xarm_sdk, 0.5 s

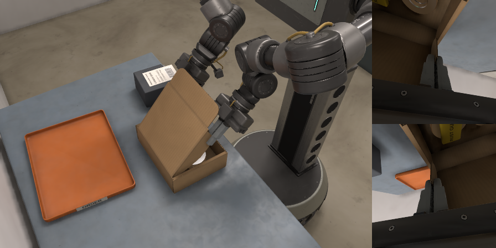R 540 -40 1014, 71 -2 -70, 8 99 6, 2. L 544 167 1014, 71 -1 -70, -5 100 -6, 2. Base. Camera 922 670 1805, -34 -56 -76, -85 53 -2
right.set_servo_cartesian([539.6, -39.8, 1013.9, 175.0, 45.2, 171.6])
right.set_gripper_position(18)
left.set_servo_cartesian([544.4, 167.1, 1013.6, -175.0, 45.4, -173.6])
left.set_gripper_position(19)
base.move(0.0, 0.0, 0.0)

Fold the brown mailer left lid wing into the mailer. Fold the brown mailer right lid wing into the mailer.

right.set_servo_cartesian([537.7, -40.0, 1007.3, 175.3, 46.7, 171.7])
right.set_gripper_position(0)
left.set_servo_cartesian([540.8, 167.1, 1006.2, -175.0, 46.7, -174.0])
left.set_gripper_position(158)
base.move(-0.1, 0.0, 0.0)
